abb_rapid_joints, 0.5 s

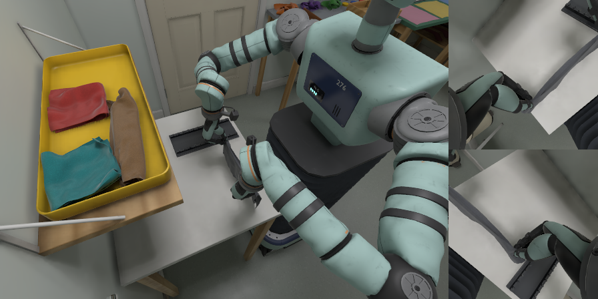R joints 59 38 -43 117 122 -139 130, 383 -84 131, -59 6 -81, 81 3 -59, 0, tips 13 33 105, 19 42 106, 5 42 106. L joints 72 55 -61 120 116 -108 113, 382 113 134, -59 -7 -80, -81 4 59, 0, tips 12 -31 105, 18 -42 105, 4 -41 105. Torso joints 225. Base. Camera 583 335 709, -26 -53 -80, -91 41 3
T_ROB_R: MoveAbsJ [58.5,38.4,-42.8,116.9,122.5,-139.4,129.7], vmax, fine, tool0;
T_ROB_R: g_MoveTo 0.0;
T_ROB_R: Set_thumb [12.6,32.8,105.2];
T_ROB_R: Set_index [19.4,42.4,105.6];
T_ROB_R: Set_middle [4.5,42.3,105.9];
T_ROB_L: MoveAbsJ [72.1,55.2,-61.2,119.7,116.2,-108.2,112.9], vmax, fine, tool0;
T_ROB_L: g_MoveTo 0.0;
T_ROB_L: Set_thumb [12.4,-30.7,105.3];
T_ROB_L: Set_index [18.3,-41.7,105.4];
T_ROB_L: Set_middle [4.3,-41.3,105.4];
Set_torso [225.5];
Set_base [0.0,0.0,0.0];

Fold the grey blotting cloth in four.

T_ROB_R: MoveAbsJ [57.4,37.6,-42.5,115.9,120.7,-139.4,128.3], vmax, fine, tool0;
T_ROB_R: Set_thumb [15.6,56.3,95.2];
T_ROB_R: Set_index [15.7,27.1,98.2];
T_ROB_R: Set_middle [4.3,33.8,101.3];
T_ROB_L: MoveAbsJ [71.2,54.4,-61.4,118.6,114.6,-107.7,112.0], vmax, fine, tool0;
T_ROB_L: g_MoveTo 0.4;
T_ROB_L: Set_thumb [15.6,-55.3,94.5];
T_ROB_L: Set_index [15.6,-25.9,97.4];
T_ROB_L: Set_middle [4.4,-34.7,101.8];
Set_base [-0.2,0.0,0.0];
